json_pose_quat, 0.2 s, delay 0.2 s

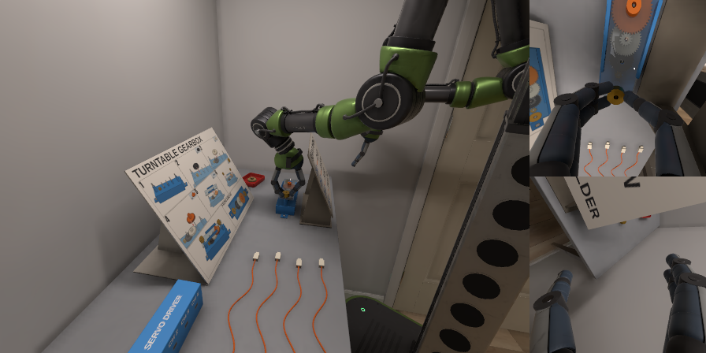R 357 -146 172, 68 19 -71, 68 18 71, 126, tips 0 -75 146, 12 74 147, -12 74 147. L 397 160 80, 1 0 -100, -82 -57 0, 14, tips 0 16 144, 12 -15 146, -12 -16 146. Base. Camera -22 749 443, 61 -69 -39, -75 -66 1
{"right": {"position": [0.357, -0.146, 0.172], "rotation": [0.231, 0.563, 0.733, 0.304], "gripper": 0.126, "thumb": [0.000, -0.075, 0.146], "index": [0.012, 0.074, 0.147], "middle": [-0.012, 0.074, 0.147]}, "left": {"position": [0.397, 0.160, 0.080], "rotation": [0.000, -0.887, 0.462, -0.003], "gripper": 0.014, "thumb": [0.000, 0.016, 0.144], "index": [0.012, -0.015, 0.146], "middle": [-0.012, -0.016, 0.146]}, "base": [0.000, 0.000, 0.000]}

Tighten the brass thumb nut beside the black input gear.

{"left": {"position": [0.397, 0.160, 0.081], "rotation": [-0.002, -0.869, 0.495, -0.001], "gripper": 0.000, "thumb": [0.000, -0.009, 0.131], "index": [0.012, 0.006, 0.137], "middle": [-0.012, 0.004, 0.137]}}
